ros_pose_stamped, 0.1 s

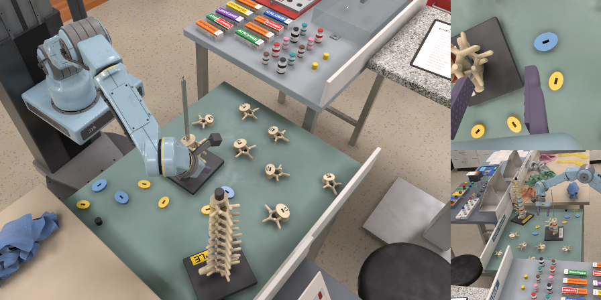R 690 -54 143, 13 61 -78, 98 -21 0, 57. Base. Camera 1070 -514 967, -35 51 -78, 81 59 2
pose: {position: {x: 0.6904, y: -0.0540, z: 0.1433}, orientation: {x: -0.735, y: -0.592, z: -0.257, w: 0.209}}
gripper: {position: 0.0571}
base: {forward: 0.0000, left: 0.0000, turn_left: 0.000}

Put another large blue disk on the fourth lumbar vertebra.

pose: {position: {x: 0.7202, y: -0.0491, z: 0.1015}, orientation: {x: -0.753, y: -0.575, z: -0.252, w: 0.195}}
base: {forward: 0.0000, left: -0.0001, turn_left: 0.000}
